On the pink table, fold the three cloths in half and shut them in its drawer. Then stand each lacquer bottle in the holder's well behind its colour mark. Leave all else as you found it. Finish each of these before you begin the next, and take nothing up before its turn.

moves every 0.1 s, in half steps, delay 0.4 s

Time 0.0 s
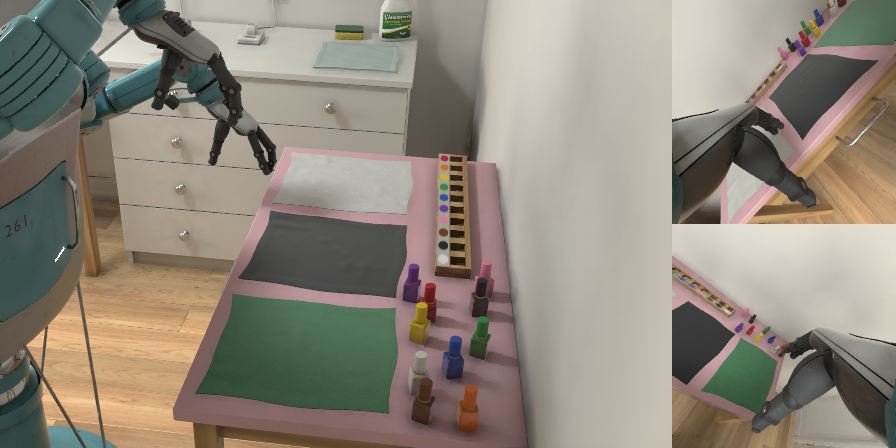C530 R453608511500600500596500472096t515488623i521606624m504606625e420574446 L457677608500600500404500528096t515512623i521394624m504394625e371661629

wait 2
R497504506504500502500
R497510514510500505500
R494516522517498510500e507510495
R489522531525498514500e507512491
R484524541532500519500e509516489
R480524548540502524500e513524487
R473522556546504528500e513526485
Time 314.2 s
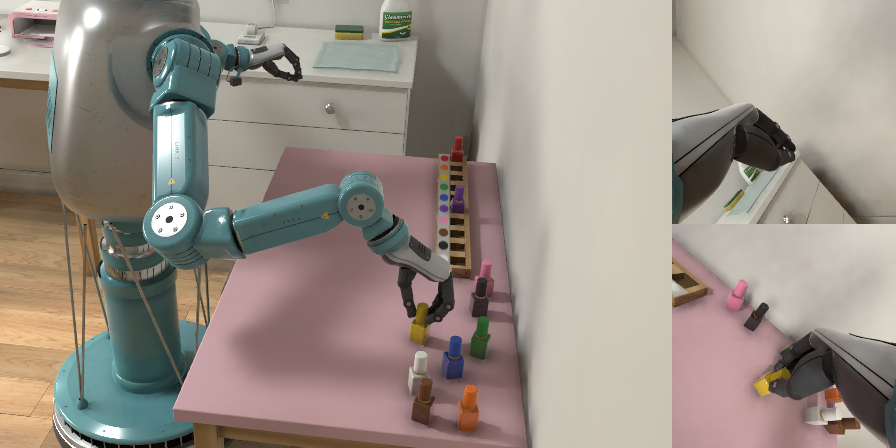C530 R539687500500600500598500480013t515532625i522560626m504559626e445657507 L480678739566571524434571475000t514457624i521447625m504451625e380625757

hold
Rt502513496
Ri499491497
Rt502514495m500495498
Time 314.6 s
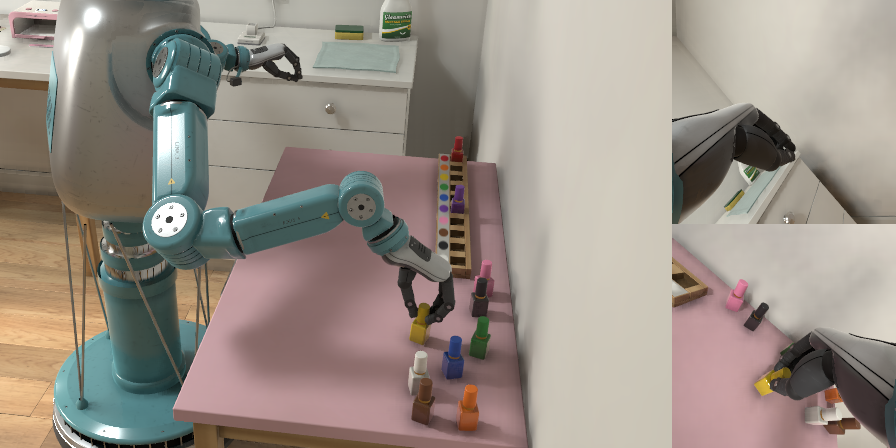C530 R539687500500600500598500480010t515535625i521561626m504560625e445657507 L480678739566571524434571475000t514457624i521447625m504451625e380625757

hold
Ri499490497
Rt502515495
hold
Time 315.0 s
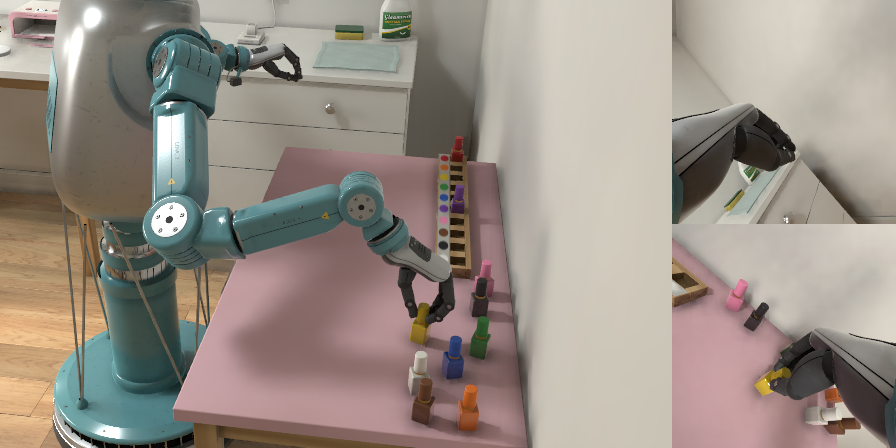C530 R539687500500600500598500480010t515535625i522560625m504560625e445657507 L480678739566571524434571475000t514457624i521447625m504451625e380625757

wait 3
Rt503516495i499489496
Rm500494498
R500492500
R500476500t503517494i499489496
R502466504
R501464512500498500500
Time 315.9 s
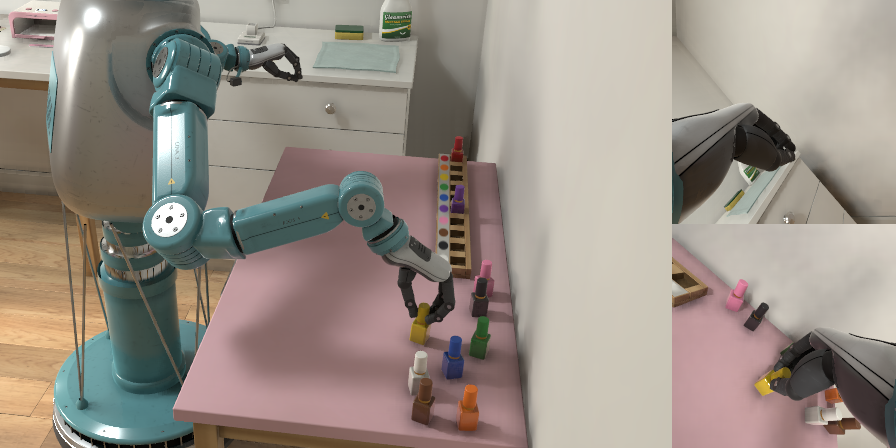C530 R539687500500600500598500480010t515535624i522560626m504560625e445657507 L480678739566571524434571475000t514457624i521447625m504451625e380625757

R502466526500496500500e507484491
R504468543500494500500
R507476551500494500500
R507486555500496500500
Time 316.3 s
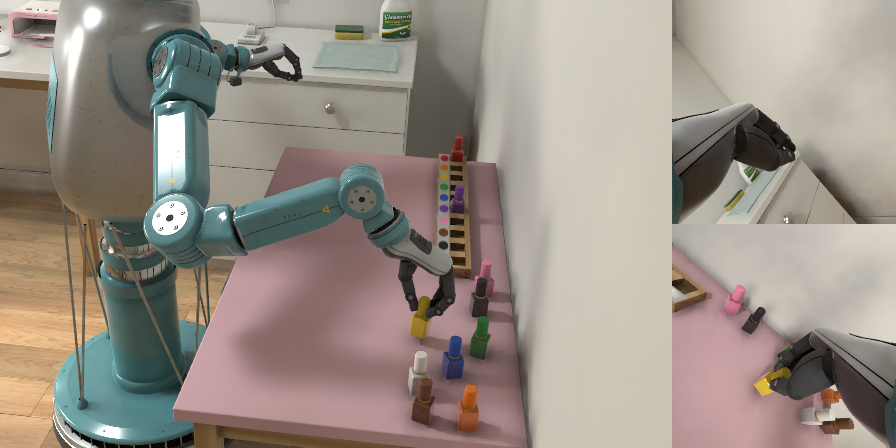C530 R539683501500600500598500480010t515535625i522560625m504559625e446656506 L480678738566571524434571475000t514457624i521447625m504451625e380625757

R507492557500496500500
R509494559500494500500
R511494561500494500500
R510496563502494500500
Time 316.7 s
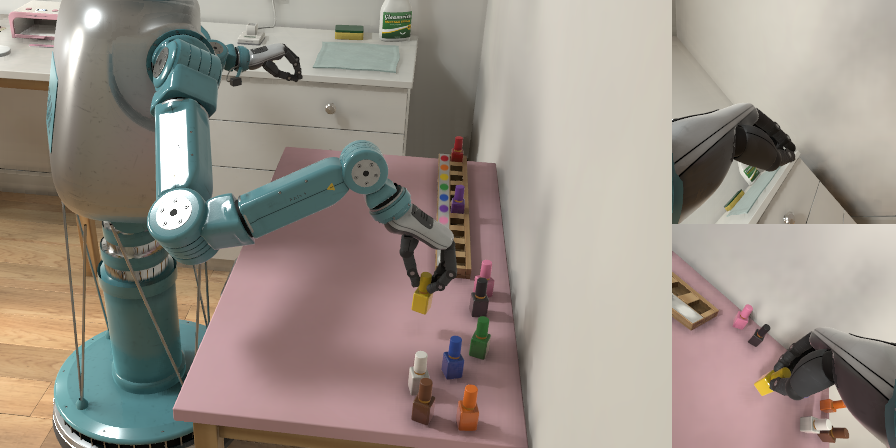C530 R540677508500600500599500483010t515535625i522560625m504559625e448653505 L480678739566571524434571475000t514457624i521447625m504451625e380625757

R510496567502494500500
R510496571500494500500
R511496573500494500500
R513498575502492500500
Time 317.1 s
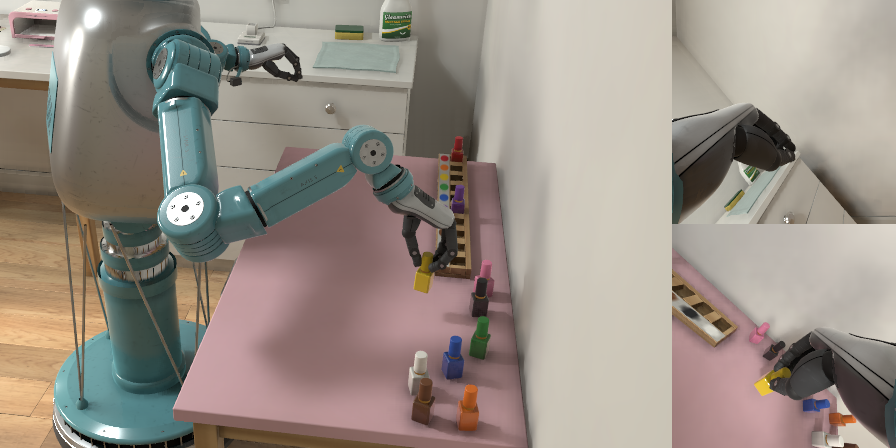C530 R541675521500600499599500487010t515535625i522560625m504559625e452652504 L480678739566571524434571475000t514457624i521447625m504451625e380625757

R513498577502492498500e543454496
R513498579502492498500e549440496
R513498577500494500500e554436501
R512498569500496500500e553466513
